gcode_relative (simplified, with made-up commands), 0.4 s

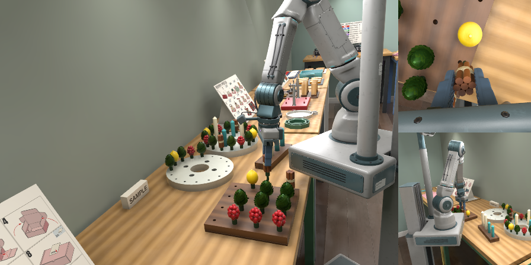R 147 340 134, 4 8 -100, 84 -54 -1, 25. Base. Camera -548 968 559, 83 -46 -31, -52 -85 -12

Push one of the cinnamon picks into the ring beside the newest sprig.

G91 G1 X90.6 Y-3.5 Z10.0 A0.1 B0.0 C-6.5 S1.0
